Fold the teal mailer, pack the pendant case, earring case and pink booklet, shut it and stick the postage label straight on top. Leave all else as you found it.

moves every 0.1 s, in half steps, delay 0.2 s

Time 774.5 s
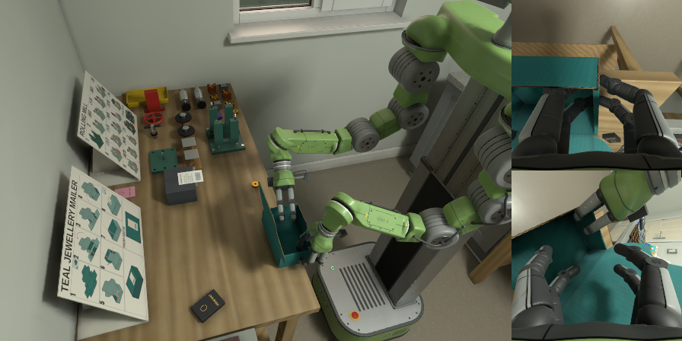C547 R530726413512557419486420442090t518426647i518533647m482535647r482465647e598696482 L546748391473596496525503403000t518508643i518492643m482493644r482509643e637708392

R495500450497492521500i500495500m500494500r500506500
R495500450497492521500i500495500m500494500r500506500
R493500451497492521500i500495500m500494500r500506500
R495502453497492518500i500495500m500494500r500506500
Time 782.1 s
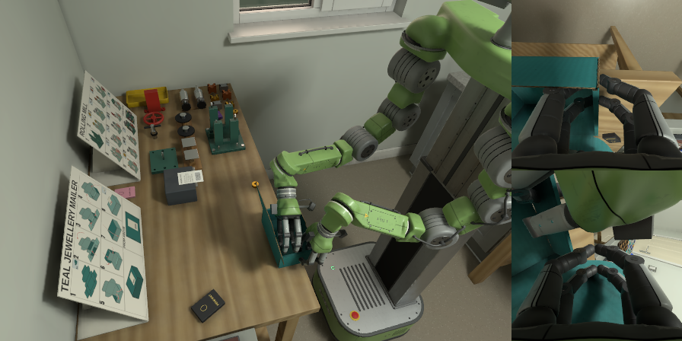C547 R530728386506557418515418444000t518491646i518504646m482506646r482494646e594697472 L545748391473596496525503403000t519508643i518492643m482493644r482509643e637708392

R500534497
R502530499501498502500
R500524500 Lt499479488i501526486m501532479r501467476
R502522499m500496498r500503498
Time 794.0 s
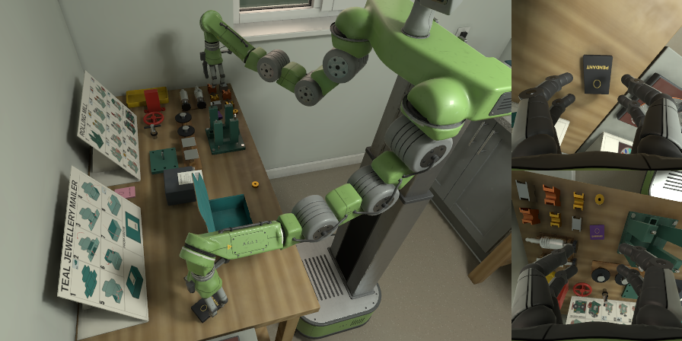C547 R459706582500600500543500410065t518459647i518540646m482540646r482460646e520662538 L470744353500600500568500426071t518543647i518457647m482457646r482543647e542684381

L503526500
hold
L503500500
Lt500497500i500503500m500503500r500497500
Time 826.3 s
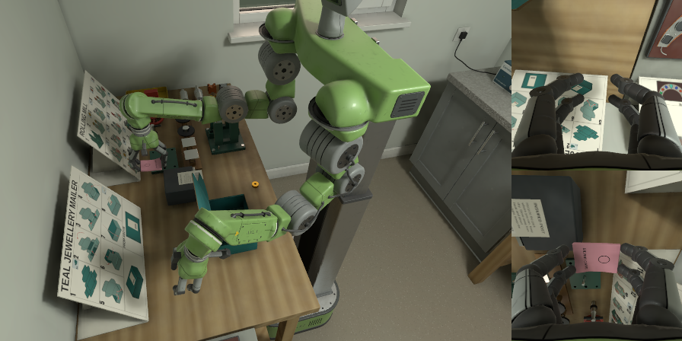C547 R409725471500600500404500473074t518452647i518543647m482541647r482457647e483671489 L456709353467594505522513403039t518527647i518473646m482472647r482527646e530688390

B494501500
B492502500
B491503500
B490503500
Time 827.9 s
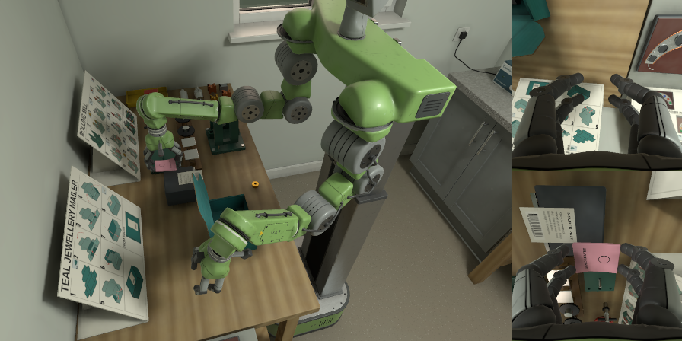C547 R422725471500600500404500473074t518452647i518543647m482541647r482457647e497671489 L469709353467594505522513403039t518527647i518473646m482472647r482527646e544688390

B498500500
B496501500
B494502500
B493502500
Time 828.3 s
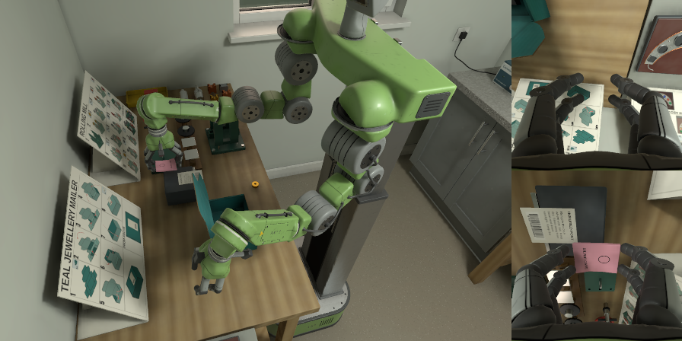C547 R422726471500600500404500473074t518452647i518543647m482541647r482457647e497671489 L470710353467594505522513403039t518527647i518473646m482472647r482527646e544688390

B492502500
B491502500
B490502500
B490502500
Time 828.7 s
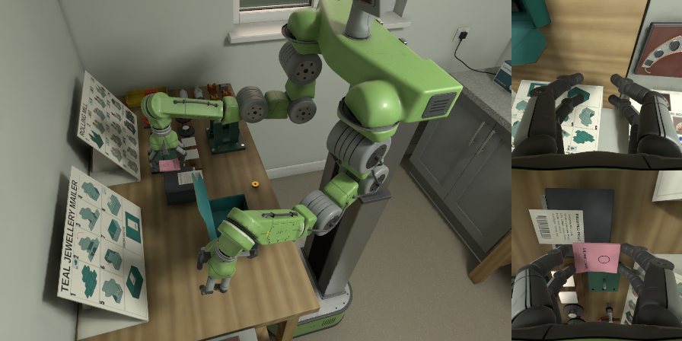C547 R426725471500600500404500473074t518452647i518543647m482541647r482457647e500671489 L473709353467594505522513403039t518527647i518473646m482472647r482527646e547688391

B490503500
B490503500
B490503500
B491502500
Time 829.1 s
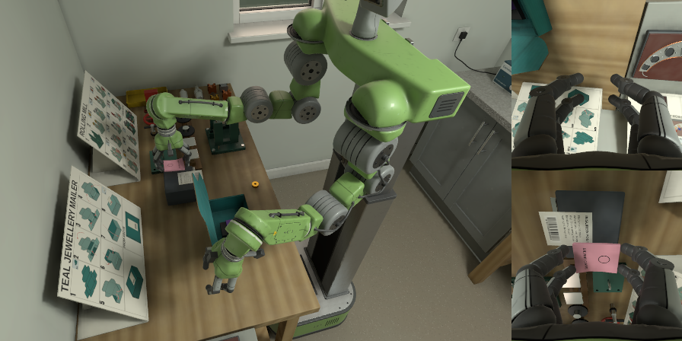C547 R430725471500600500404500473074t518452647i518543647m482541647r482457647e504671489 L477709353467594505522513403039t518527647i518473646m482472647r482527646e551688391

B492502500
B493501500
B494501499
B496501499
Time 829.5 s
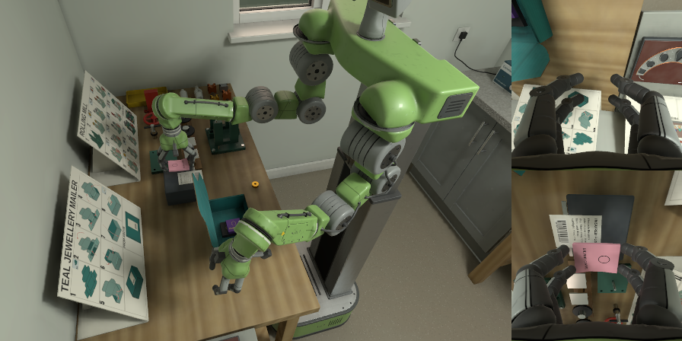C547 R434725471500600500404500473074t518452647i518543647m482541647r482457647e509671489 L482709353467594505522513403039t518527647i518473646m482472647r482527646e556688391

hold
hold
B499501501
B497501501
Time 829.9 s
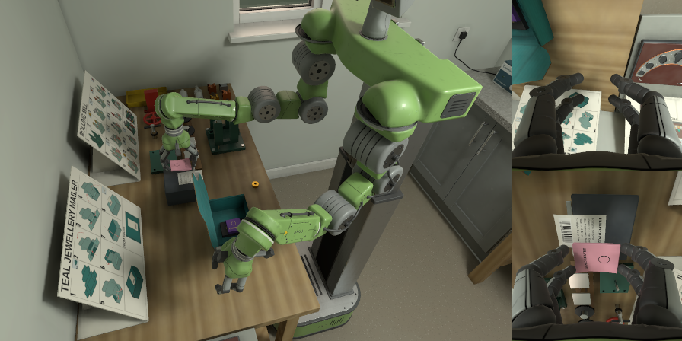C547 R435725472500600500404500473074t518452647i518543647m482541647r482457647e510671490 L483709354467594505522513403039t518527647i518473646m482472647r482527646e557688391

B495501500
B494501499
B493502500
B492502500
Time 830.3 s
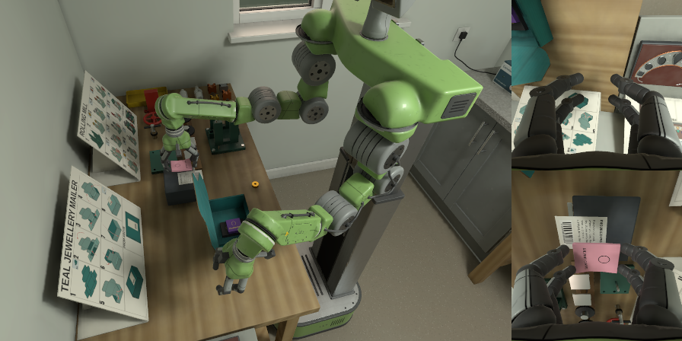C547 R436726471500600500404500473074t518452647i518543647m482541647r482457647e511671489 L484710353467594506522513403039t518527647i518473646m482472647r482527646e558688391

B491502500
B490502500
B490503500
B490503500
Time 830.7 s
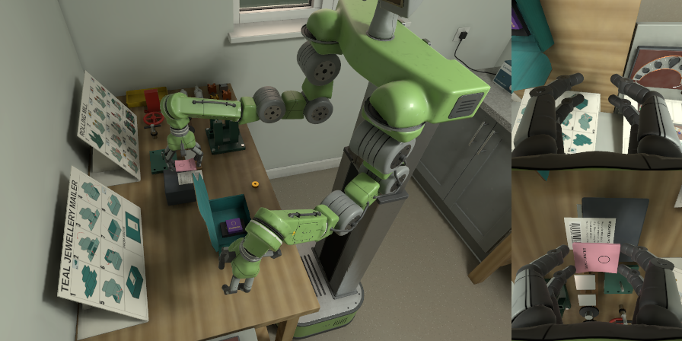C547 R441725472500600500404500473074t518452647i518543647m482541647r482457647e516671490 L488709354467594505522513403039t518527647i518473646m482472647r482527646e562688391

B490502500
B490502500
B491502500
B492502500
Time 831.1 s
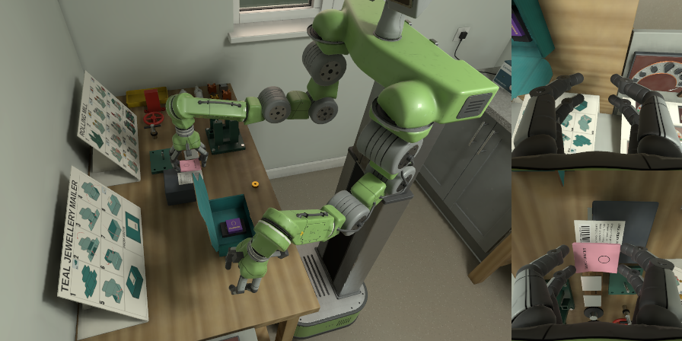C547 R445725472500600500404500473074t518452647i518543647m482541647r482457647e520671490 L493709354467594506522513403039t518527647i518473646m482472647r482527646e567688391

B493502500
B495502500
B496501500
hold
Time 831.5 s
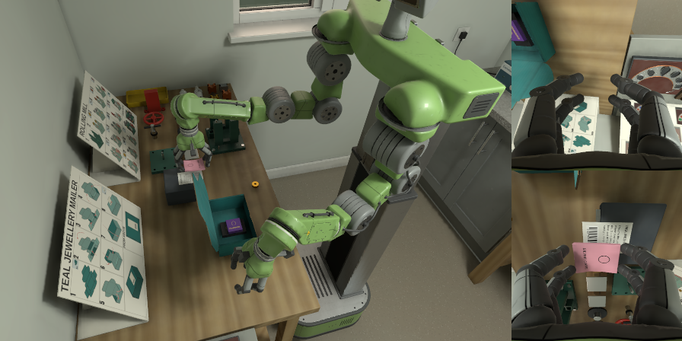C547 R448725472500600500404500473074t518452647i518543647m482541647r482457647e523671490 L496709354467594505522513403039t518527647i518473646m482472647r482527646e570688391

hold
B499500500
B497501500
B495501500
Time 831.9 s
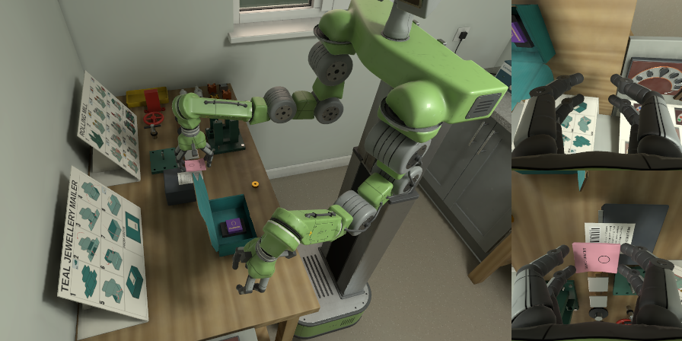C547 R449725472500600500404500473074t518452647i518543647m482541647r482457647e524671490 L496709354467594505522513403039t518527647i518473646m482472647r482527646e570688391

B494502500
B493502500
B492502500
B491502500
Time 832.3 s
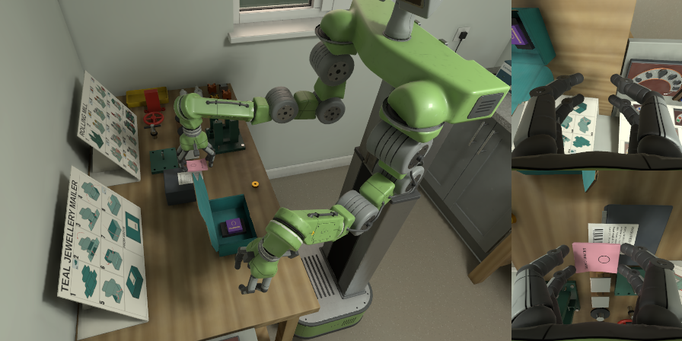C547 R451725472500600500404500473074t518452647i518543647m482541647r482457647e526671490 L498709354467594505522513403039t518527647i518473646m482472647r482527646e572688391

B490503500
B490503500
B490502500
B490502500
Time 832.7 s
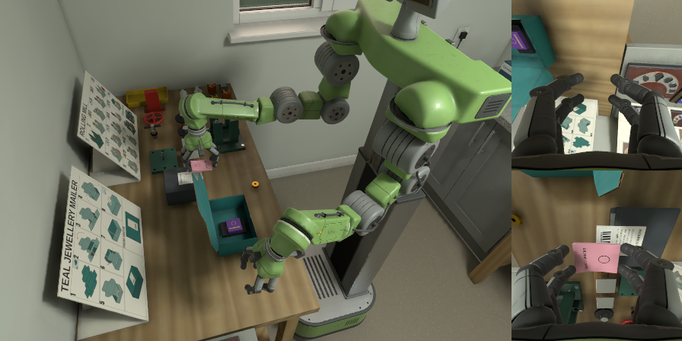C547 R455726472500600500404500473074t518452647i518543647m482541647r482457647e529671490 L502709354467594505522513403039t518527647i518473646m482472647r482527646e576688391

B490502500
B491502499
B492502499
B493502500
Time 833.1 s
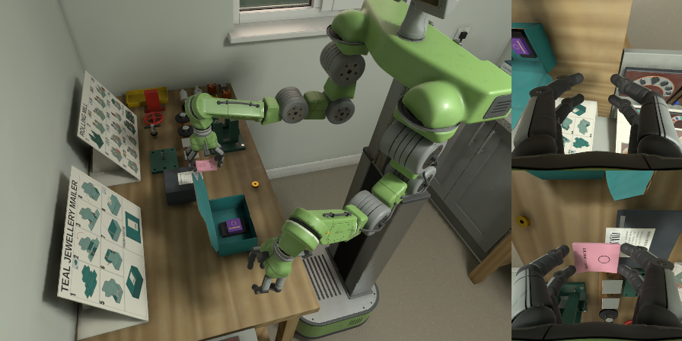C547 R459725472500600500404500473074t518452647i518543647m482541647r482457647e534671490 L507709354467594505522513403039t518527647i518473646m482472647r482527646e580688391

B495502501
B497501500
hold
B498500500
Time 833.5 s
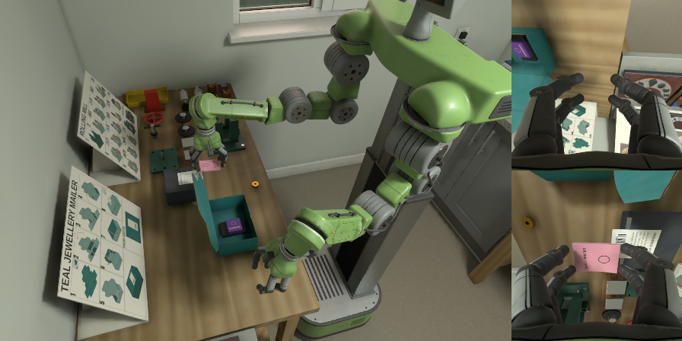C547 R462725472500600500404500473074t518452647i518543647m482541647r482457647e537671490 L509709354467594506522513403039t518527647i518473646m482472647r482527646e583688391

B497501500
B494501500
R506496501 B492502500
B492502500
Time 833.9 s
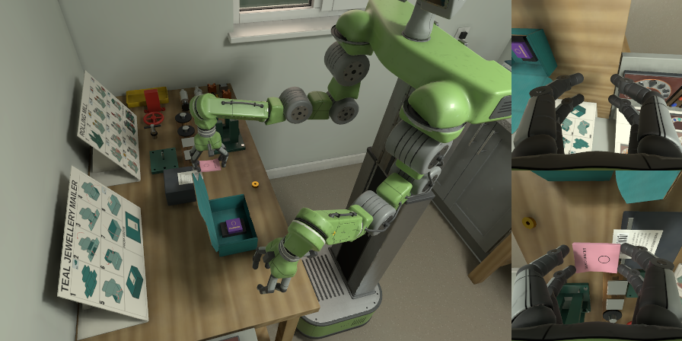C547 R463726472500600500404500473074t518452647i518543647m482541647r482457647e538671490 L510710354467594506522513403039t518527647i518473646m482472647r482527646e584688391

B493502500
B495501500
hold
hold
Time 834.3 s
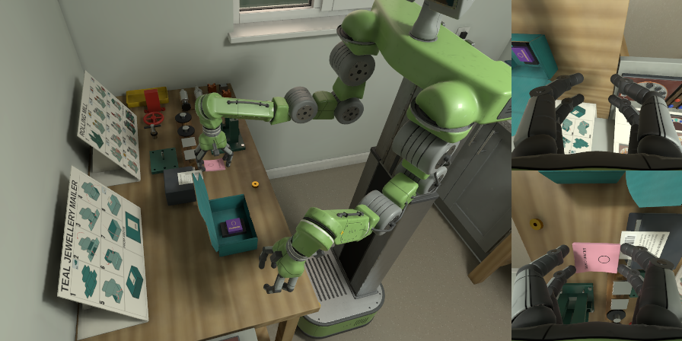C547 R467725472500600500404500473074t518452647i518543647m482541647r482457647e541671490 L514709354467594506522513403039t518527647i518473646m482472647r482527646e588688391

hold
hold
hold
hold
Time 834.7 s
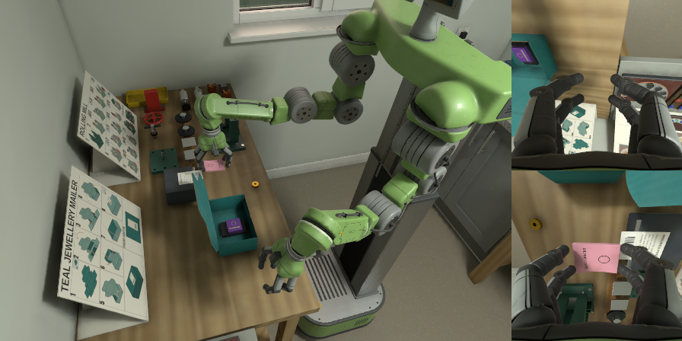C547 R466726472500600500404500473074t518452647i518543647m482541647r482457647e541671490 L513710354467594506522513403039t518527647i518473646m482472647r482527646e588688391

hold
hold
hold
hold
